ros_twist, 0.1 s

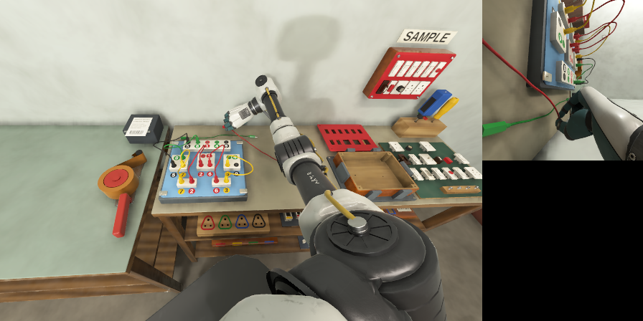R 611 -419 48, 63 16 -76, -19 98 5, 0, tips 15 39 123, 16 57 124, 6 44 68, -10 41 60, -21 40 55. Base. Head -38 46. Camera 96 -55 578, 48 -42 -77, -61 -79 5

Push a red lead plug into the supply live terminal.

twist: {linear: {x: 0.000, y: 0.000, z: 0.000}, angular: {x: 0.00, y: 0.00, z: 0.00}}
gripper: {position: 0.000}
thumb: {thumb_x: 0.000, thumb_y: 0.000, thumb_z: 0.000}
index: {index_x: 0.000, index_y: 0.000, index_z: 0.000}
middle: {middle_x: 0.000, middle_y: 0.000, middle_z: 0.000}
ring: {ring_x: 0.000, ring_y: 0.000, ring_z: 0.000}
little: {little_x: 0.000, little_y: 0.000, little_z: 0.000}
cmd_vel: {linear: {x: 0.000, y: 0.000}, angular: {z: 0.00}}
head: {pan: 0.00, tilt: 0.00}
